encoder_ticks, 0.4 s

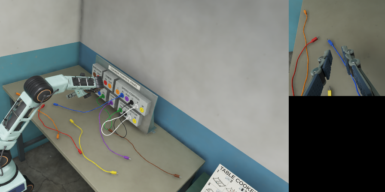R joints 13 28 16 85 38 77 -108, 537 181 135, -9 70 -71, 99 13 1, 26. Torso joints 150. Base. Camera -176 -845 1072, 68 47 -57, 66 -72 20
2200,2363,2235,3013,2485,2924,822,26,150,0,0,2048

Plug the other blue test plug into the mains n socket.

2128,2467,2273,2892,2409,3009,776,26,150,0,0,2048
